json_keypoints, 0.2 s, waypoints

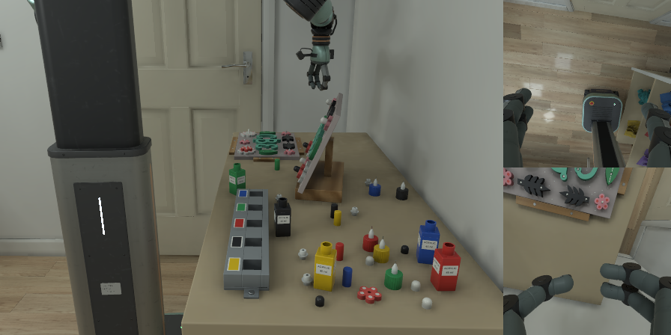R 419 -593 175, 0 0 -100, 98 21 0, 28, tips 0 -23 130, 12 22 131, -12 22 131. L 579 187 287, 0 0 -100, 0 -100 0, 126, tips 0 75 145, 12 -74 147, -12 -74 147. Base. Camera -1062 -294 420, 94 -4 -33, -5 -100 0
{"right": {"points": [418.2, -593.2, 295.2, 395.4, -598.4, 175.2, 442.1, -588.6, 175.3], "thumb": [0.0, -23.2, 129.5], "index": [11.5, 21.7, 131.1], "middle": [-11.5, 21.6, 130.9]}, "left": {"points": [579.4, 187.1, 406.6, 579.2, 114.3, 286.5, 579.1, 260.4, 286.8], "thumb": [0.0, 75.1, 145.4], "index": [11.5, -74.1, 146.5], "middle": [-11.5, -74.1, 146.5]}, "base": [0.0, 0.0, 0.000]}

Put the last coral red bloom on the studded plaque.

{"right": {"points": [418.1, -593.3, 294.8, 395.0, -598.4, 174.8, 441.8, -588.6, 174.9], "thumb": [0.0, -23.1, 129.5], "index": [11.5, 22.2, 131.0], "middle": [-11.5, 21.6, 130.8]}, "left": {"points": [579.2, 187.0, 406.7, 578.8, 114.1, 286.6, 578.8, 260.2, 286.8]}, "base": [-0.2, 0.0, -0.002]}
